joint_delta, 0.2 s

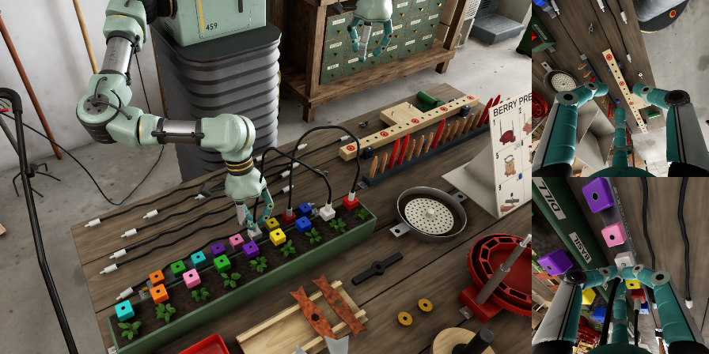R joints 67 36 -77 94 -150 95 79, 580 -184 76, 27 4 -96, -61 78 -15, 7, tips 0 -13 144, 9 5 143, -11 5 143. L joints 119 52 -102 117 -106 112 -147, 415 251 329, 0 0 -100, -99 -10 0, 42, tips 0 29 146, 25 -15 147, -25 -15 147. Torso joints 369. Base. Camera 1101 -462 802, -61 37 -70, 51 86 0

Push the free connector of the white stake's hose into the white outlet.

R495498500495499494500511t500522485i473485475m527480476 L499499500498500500499499t500501500i500500500m500500500 B500500500
